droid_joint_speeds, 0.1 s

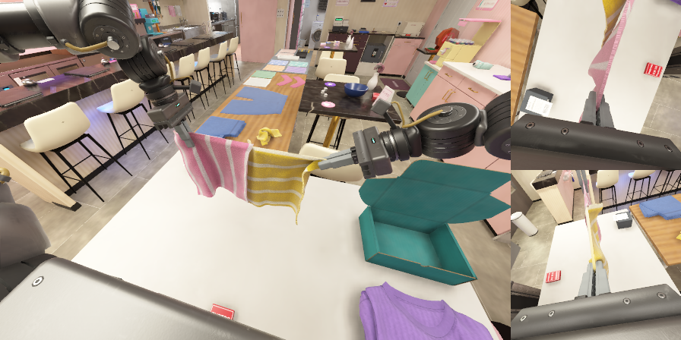R joints 113 45 -105 120 -26 20 -86, 468 -61 392, 1 82 -57, 100 -1 0, 3. L joints 136 49 -120 110 -72 37 66, 474 309 382, 0 -26 -97, -100 -7 2, 3. Torso joints 756. Base. Head 15 45. Camera 129 21 675, 68 18 -71, 26 -97 0

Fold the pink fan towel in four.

[0.00, 0.00, 0.00, 0.01, 0.00, 0.00, 0.00, 1.00, 0.00, 0.01, 0.00, 0.01, 0.00, 0.00, 0.00, 1.00, 0.000, 0.000, 0.000, 0.00, 0.00, 0.00]
